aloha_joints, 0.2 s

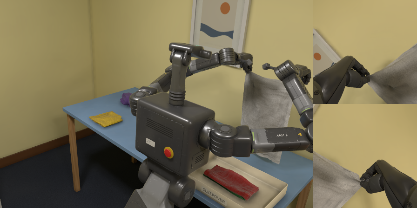R joints 99 51 -59 106 -134 78 -131, 577 -254 1282, 58 -2 -82, 82 -3 58, 0, tips 15 38 124, 21 50 126, 4 48 124, -12 47 121, -28 49 109. L joints 103 15 -65 93 32 -90 63, 585 -1 1283, 58 -2 -81, -81 3 -58, 0, tips 15 -38 125, 22 -53 126, 4 -52 126, -13 -47 122, -28 -49 109. Torso joints 297. Base. Camera -838 -694 1721, 67 63 -40, 70 -71 3
[1.794, 0.255, -1.141, 1.619, 0.565, -1.575, 1.094, 0.00, 0.015, -0.038, 0.125, 0.022, -0.053, 0.126, 0.004, -0.052, 0.126, -0.013, -0.047, 0.122, -0.028, -0.049, 0.109, 1.721, 0.896, -1.026, 1.845, -2.331, 1.363, -2.287, 0.00, 0.015, 0.038, 0.124, 0.021, 0.050, 0.126, 0.004, 0.048, 0.124, -0.012, 0.047, 0.121, -0.028, 0.049, 0.109, 0.297, 0.000, 0.000, 0.000]

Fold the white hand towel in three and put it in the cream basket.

[1.730, 0.238, -1.099, 1.612, 0.515, -1.580, 1.059, 0.00, 0.019, -0.073, 0.109, 0.019, -0.031, 0.117, 0.005, -0.043, 0.121, -0.013, -0.047, 0.122, -0.028, -0.049, 0.109, 1.692, 0.893, -1.026, 1.836, -2.342, 1.349, -2.289, 0.00, 0.019, 0.069, 0.109, 0.019, 0.032, 0.117, 0.005, 0.041, 0.121, -0.012, 0.047, 0.121, -0.028, 0.049, 0.109, 0.322, 0.000, 0.000, 0.000]
